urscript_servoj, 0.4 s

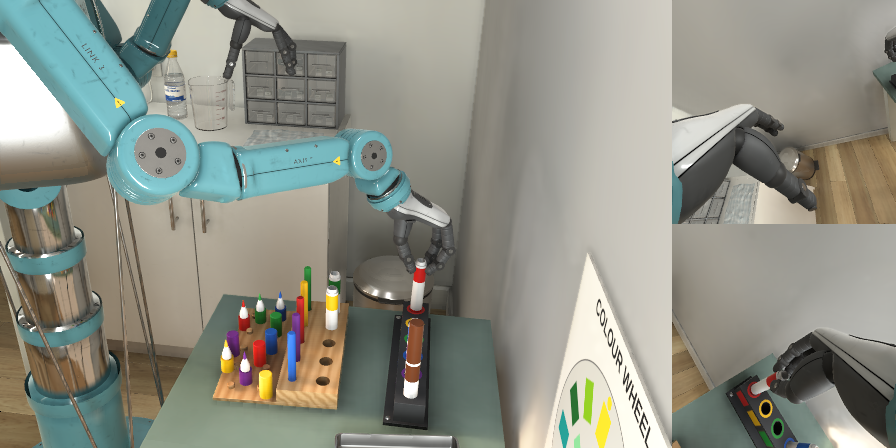R joints 27 25 -23 71 18 -53 23, 555 -320 120, 0 0 -100, 99 -13 0, 10, tips 15 35 124, 24 59 125, 6 60 124. L joints 23 -4 -32 126 -13 -115 25, 403 71 340, 0 0 -100, -100 0 0, 96, tips 15 12 123, 21 -106 124, 4 -106 125. Torso joints 469. Base. Camera 135 -1096 630, 30 84 -45, 94 -33 2
servoj([0.4723, 0.4441, -0.3975, 1.2418, 0.3091, -0.9259, 0.4039]) # right
rq_move(230) # right
set_thumb([0.015, 0.035, 0.124]) # right
set_index([0.024, 0.059, 0.125]) # right
set_middle([0.006, 0.060, 0.124]) # right
servoj([0.4065, -0.0766, -0.5586, 2.2073, -0.2278, -2.0023, 0.4311]) # left
rq_move(0) # left
set_thumb([0.015, 0.012, 0.123]) # left
set_index([0.021, -0.106, 0.124]) # left
set_middle([0.004, -0.106, 0.125]) # left
set_torso([0.469])
set_base([0.000, 0.000, 0.0000])

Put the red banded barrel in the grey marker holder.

servoj([0.4752, 0.4304, -0.4018, 1.1960, 0.3031, -0.8878, 0.3975]) # right
rq_move(255) # right
set_thumb([0.017, 0.051, 0.118]) # right
set_index([0.023, 0.051, 0.122]) # right
set_middle([0.006, 0.052, 0.121]) # right
